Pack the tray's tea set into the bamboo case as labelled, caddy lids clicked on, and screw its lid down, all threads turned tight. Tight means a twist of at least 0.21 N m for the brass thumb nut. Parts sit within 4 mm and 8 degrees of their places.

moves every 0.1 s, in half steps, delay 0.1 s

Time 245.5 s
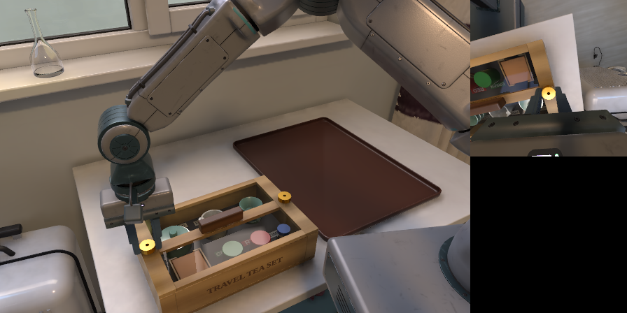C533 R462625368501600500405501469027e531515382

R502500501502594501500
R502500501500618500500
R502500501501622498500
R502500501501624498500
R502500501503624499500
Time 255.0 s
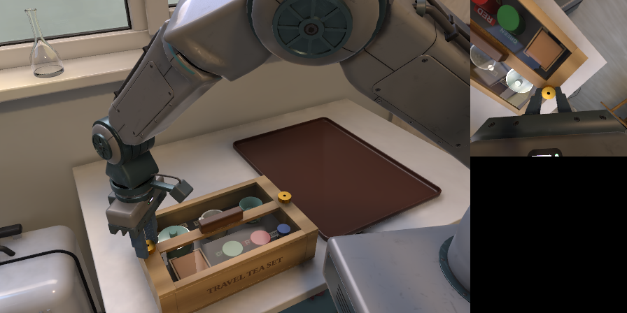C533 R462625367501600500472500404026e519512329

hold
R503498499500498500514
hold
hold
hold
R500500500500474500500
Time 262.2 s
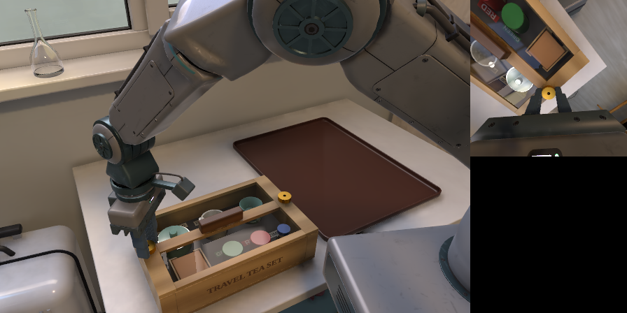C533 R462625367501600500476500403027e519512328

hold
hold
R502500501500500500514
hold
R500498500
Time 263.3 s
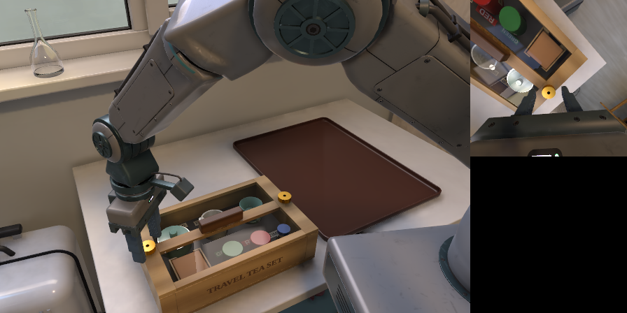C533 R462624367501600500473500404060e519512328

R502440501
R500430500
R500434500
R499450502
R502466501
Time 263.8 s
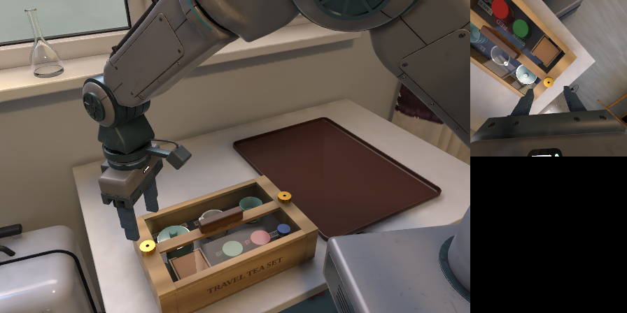C533 R462608367500600500473500404060e525504327

R500482500
R500490500
hold
R500498500
hold
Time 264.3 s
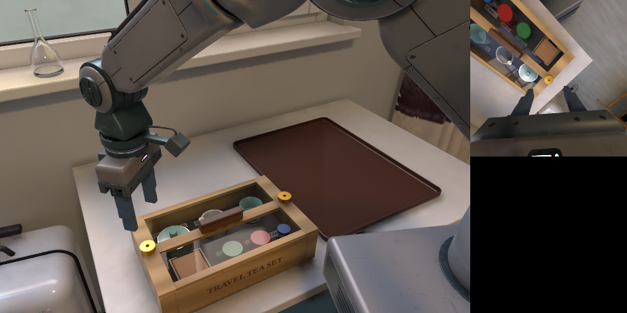C533 R462605367501600500473500404060e527502327

hold
hold
hold
hold
hold
R502502501
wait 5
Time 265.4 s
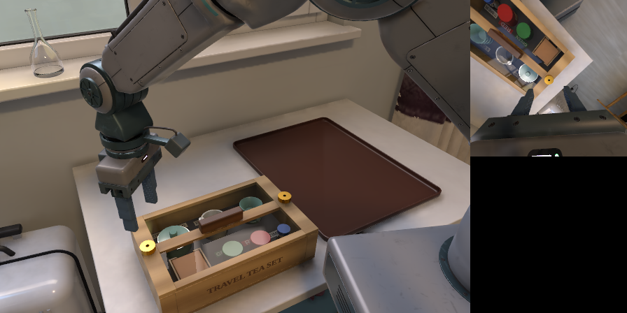C533 R462605367501600500473500404060e527502327

hold
hold
hold
hold
hold
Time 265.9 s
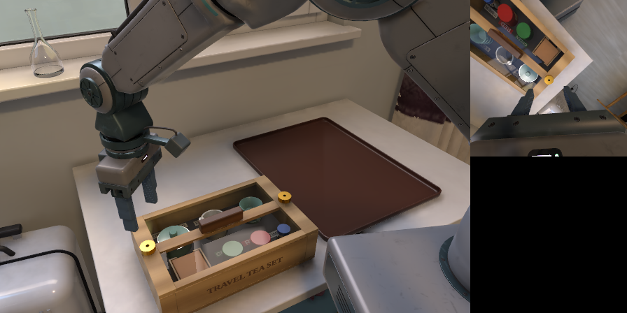C533 R462605367501600500473500404060e527502327

done
